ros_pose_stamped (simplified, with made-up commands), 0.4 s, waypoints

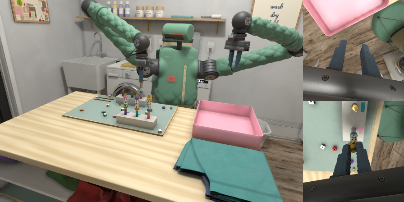R 449 -239 1030, 0 0 -100, -100 -1 0, 12. L 519 245 1151, 0 0 -100, -83 -56 0, 27. Camera 1542 -135 1322, -93 -3 -36, -5 100 3
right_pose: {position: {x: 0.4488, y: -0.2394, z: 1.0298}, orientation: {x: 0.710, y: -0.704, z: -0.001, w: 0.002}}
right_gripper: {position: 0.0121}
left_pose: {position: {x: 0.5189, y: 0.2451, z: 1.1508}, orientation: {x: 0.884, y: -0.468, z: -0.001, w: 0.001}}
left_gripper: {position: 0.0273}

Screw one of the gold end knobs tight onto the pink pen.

right_pose: {position: {x: 0.4484, y: -0.2390, z: 1.0299}, orientation: {x: 0.709, y: -0.705, z: -0.001, w: 0.002}}
right_gripper: {position: 0.0331}
left_pose: {position: {x: 0.5188, y: 0.2452, z: 1.1509}, orientation: {x: 0.883, y: -0.468, z: 0.000, w: 0.001}}
